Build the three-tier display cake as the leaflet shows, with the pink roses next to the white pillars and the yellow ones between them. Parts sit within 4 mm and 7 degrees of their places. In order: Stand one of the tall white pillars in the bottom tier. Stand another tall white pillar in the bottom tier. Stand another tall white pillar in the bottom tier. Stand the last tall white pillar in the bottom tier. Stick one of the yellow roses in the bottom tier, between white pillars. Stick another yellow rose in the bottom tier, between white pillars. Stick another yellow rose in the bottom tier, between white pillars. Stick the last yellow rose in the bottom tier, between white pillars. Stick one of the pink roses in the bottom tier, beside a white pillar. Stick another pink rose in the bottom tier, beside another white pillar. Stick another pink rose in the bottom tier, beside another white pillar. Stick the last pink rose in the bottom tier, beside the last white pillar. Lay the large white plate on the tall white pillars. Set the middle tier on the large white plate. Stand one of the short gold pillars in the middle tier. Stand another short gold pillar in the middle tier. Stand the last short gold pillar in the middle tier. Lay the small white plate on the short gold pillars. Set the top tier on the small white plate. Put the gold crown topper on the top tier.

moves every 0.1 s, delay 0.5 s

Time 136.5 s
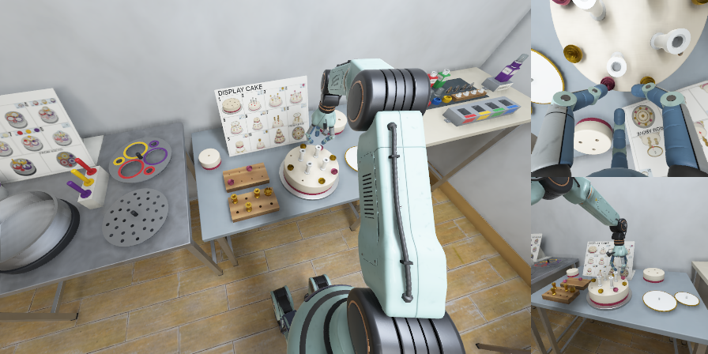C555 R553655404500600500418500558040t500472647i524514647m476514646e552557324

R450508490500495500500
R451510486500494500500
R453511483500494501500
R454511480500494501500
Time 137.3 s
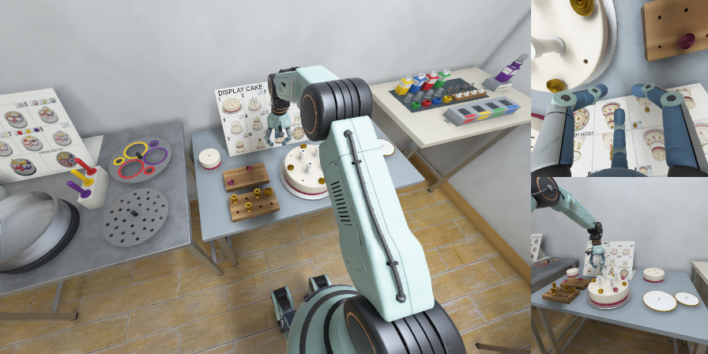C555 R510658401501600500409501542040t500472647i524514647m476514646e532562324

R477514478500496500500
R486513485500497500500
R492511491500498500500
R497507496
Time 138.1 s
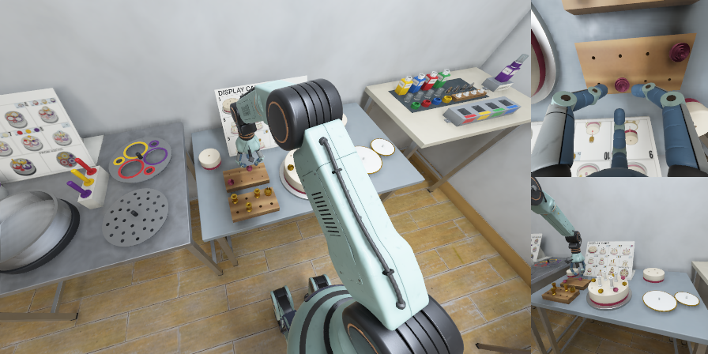C555 R482669381500600500404500530040t500472647i524514647m476514646e517559317

R500510501
R500513500
R500513500
R500512500
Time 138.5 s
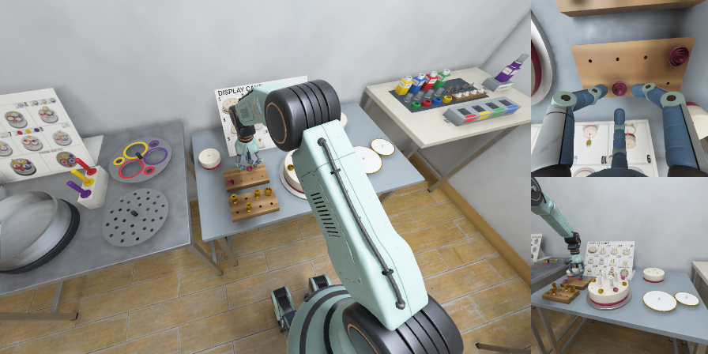C555 R481671380500600500404500529040t500472647i524514647m476514646e516559317

R500509500t500506500i496498500m504498500
R500506500
R500503500t500506500i496498500m504498500
Rt500506500i496497500m504498500
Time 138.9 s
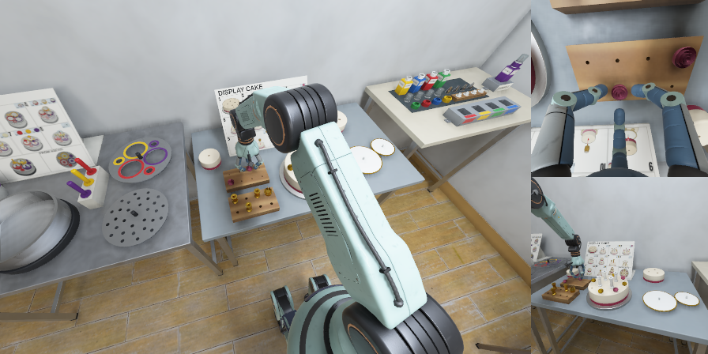C555 R481675380500600500404500529040t500472647i524514647m476514646e515562318

Rt500506500i496497500m504498500
Rt500506500i496497500m504498500
Rt500501499i495498500m504498500
R500499500t500502499i498499500m501499500
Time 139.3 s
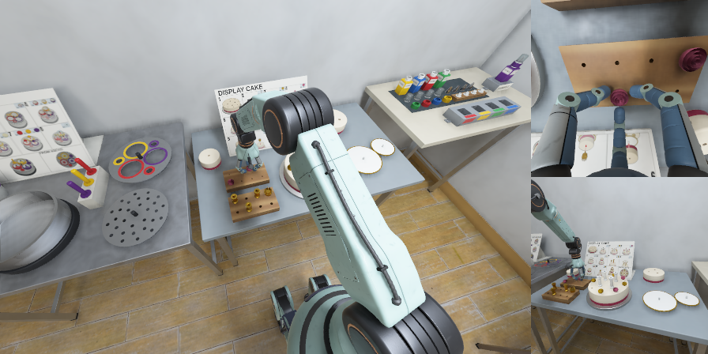C555 R481678381500600500404500529034t500476647i522513647m478513646e515564319

R500494500t500507497i494496497m505497497
R500487500t500511495i489494493m511494494
R500477500t500512495i486492492m514492493
R502470499
R512468495
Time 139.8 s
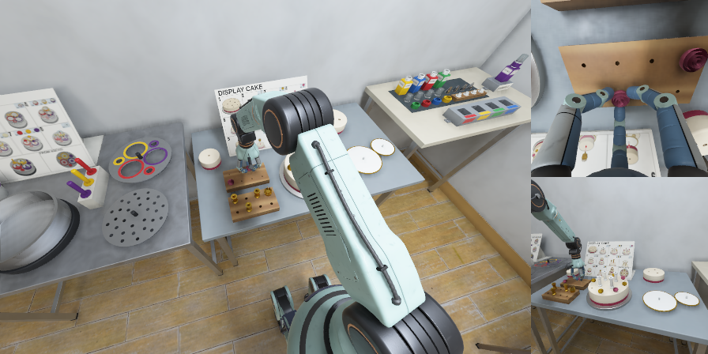C555 R481678381500600500404500529023t500482647i518510647m482510647e515564319

R525470490
R537477485t500507497i491495496m509494496
R544485483t500508496i490494495m509494495
R546489482t500508497i491495496
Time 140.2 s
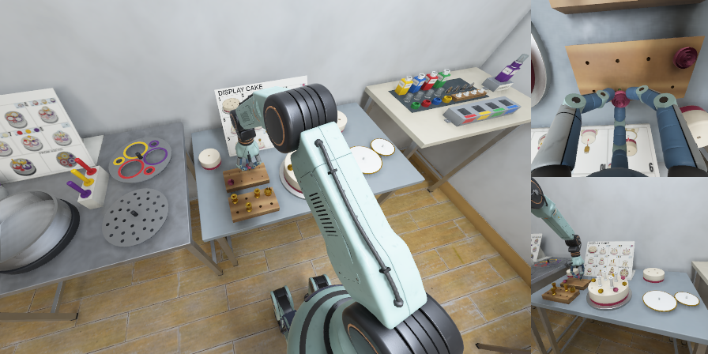C555 R482673380500600500404500529020t500484646i517509646m483510646e516561317

R546491481499500500500t500509496i489494495m510493495
R545493481t500508497i490495496m509494496
R545494482
R547496481
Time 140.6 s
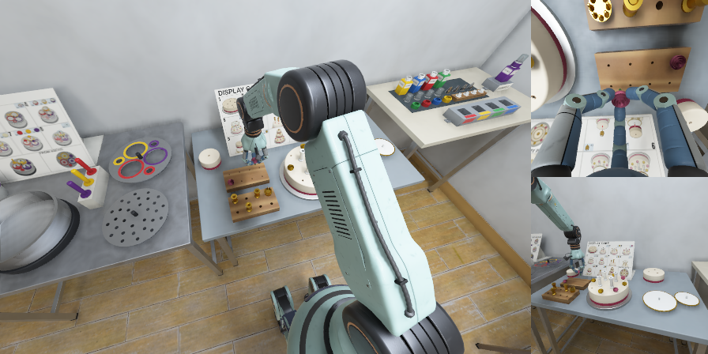C555 R491661377500600501404500529020t500484647i517509646m483510646e522548312

R546498481t500509496i489493495m511493495
R539501484t500507496i491494495m509494495
R531503487
R521506492
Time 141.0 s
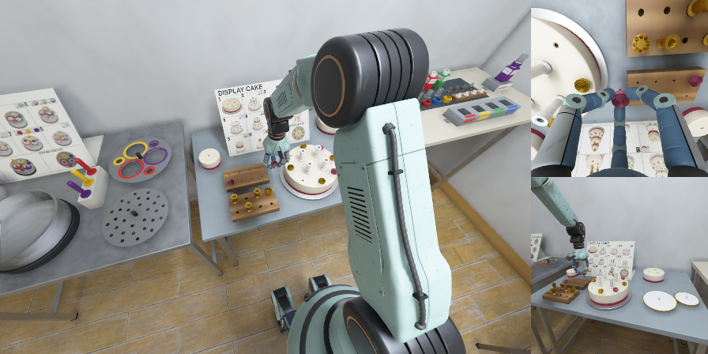C555 R511657369499600500404499529021t500484647i517510646m483510646e532537306

R513507495t500508497
R506506498
hold
R500500500
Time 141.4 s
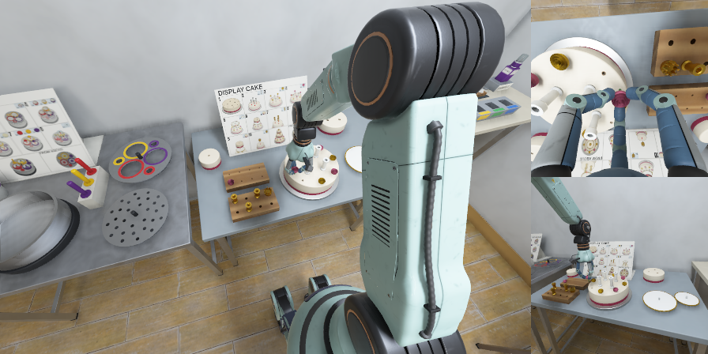C555 R531656362499600500404499529020t500484647i517510647m483510646e541531302

hold
R500501500
R500504500
R501508500
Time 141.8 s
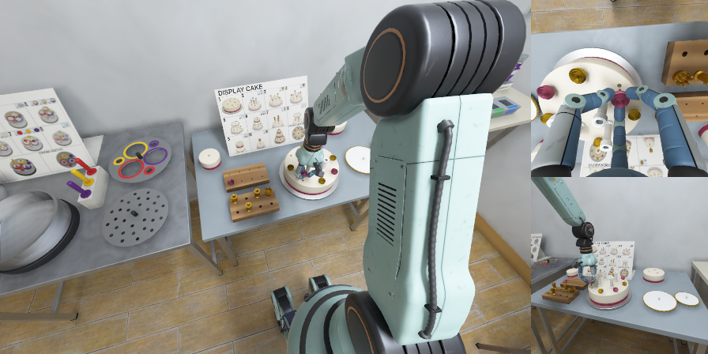C555 R537658359500600500404500529021t500484647i517509646m483510646e543530302

R501510500
R500509500
R500509500
R500509500
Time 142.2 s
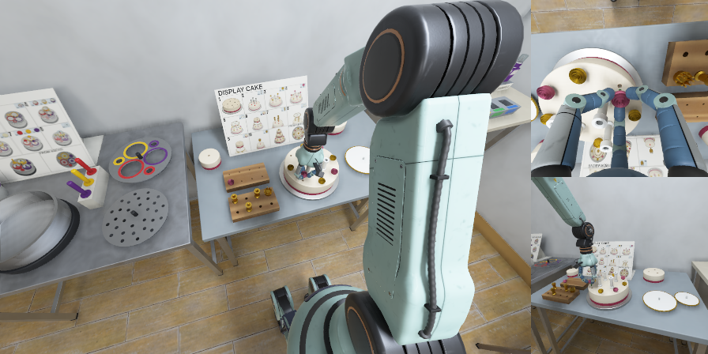C555 R538659359500600500404500529021t500484647i517509646m483510646e543531302

R500508500
R500507500
R501505500
R501503500
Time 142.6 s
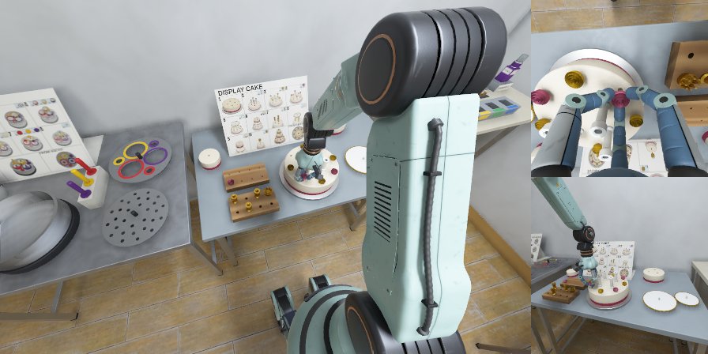C555 R538663359500600500404500529021t500484647i517509646m483510646e543532304

R500502500
Ri489495495m509494496
Rt500510495i488494494m510493495
Rt500511495i486494493m512493494
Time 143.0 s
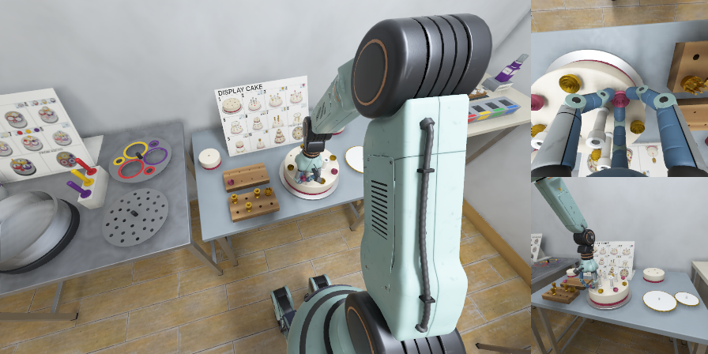C555 R538666359500600500404500529021t500484647i517509646m483510646e543534306

Rt500508496i489495495m509494496
Rt500503499i496498499m503498499
Rt500499500i501500500m499500500
Rt500497500i503502500m497502500
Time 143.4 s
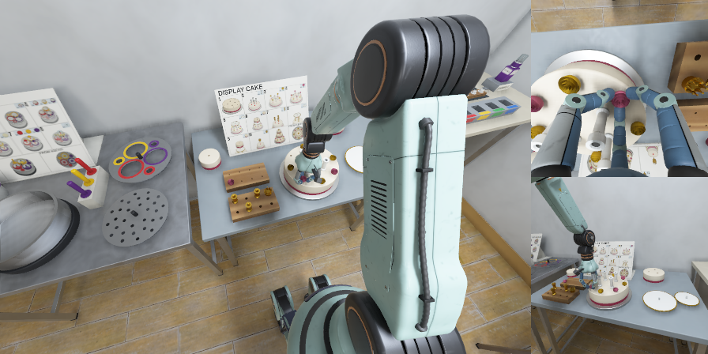C555 R538666359500600500404500529020t500484647i517509646m484510646e543535306

Rt500495500i504503500m496503500
Rt500488500i508505500m492505500
Rt500491500i505503500m495503501
Rt500495500m497501501
R500499500
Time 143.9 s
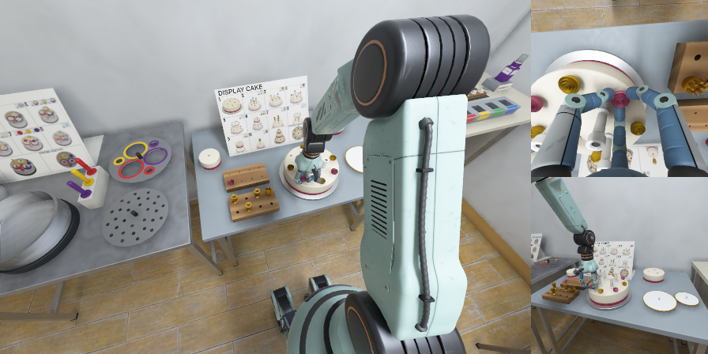C555 R538666359500600500404500529021t500483647i517509646m483510646e543535306

R500494500
R499487500
R494482500500499500500
R486481500
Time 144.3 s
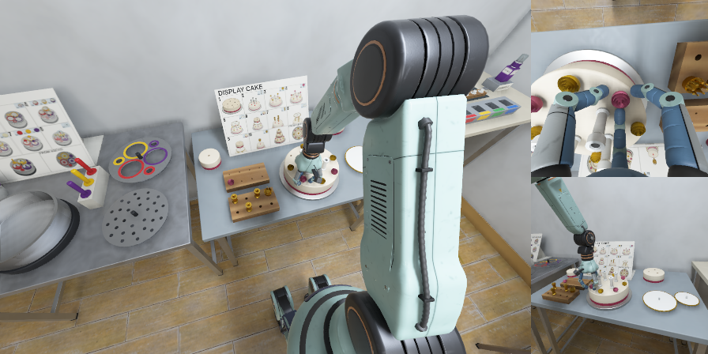C555 R538667359500600500404500529039t500472647i524514646m476514646e543535307

R471487502
R458494503
R452501503500499500500
R451503503
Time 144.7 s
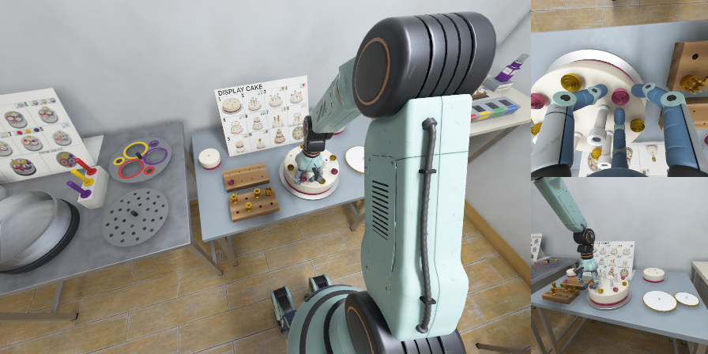C555 R538664359500600500404500529040t500472647i524514646m475514647e543533305

R451504503500499501500
R452505503500499501500
R452505503
R451507502500499500500
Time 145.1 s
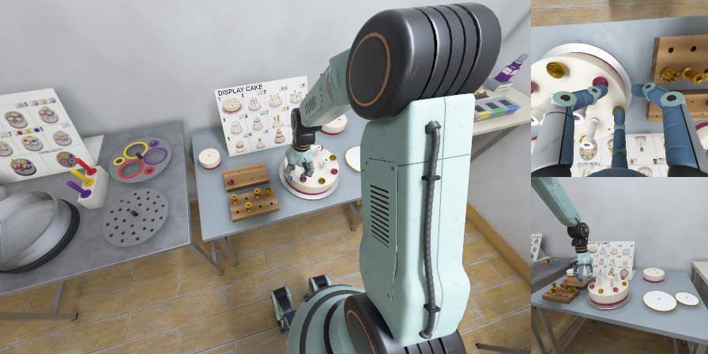C555 R526658359500600500404500528040t500472647i524514646m475514647e538531302

R451508502
R451509503500499501500
R452510503500499501500
R454511503
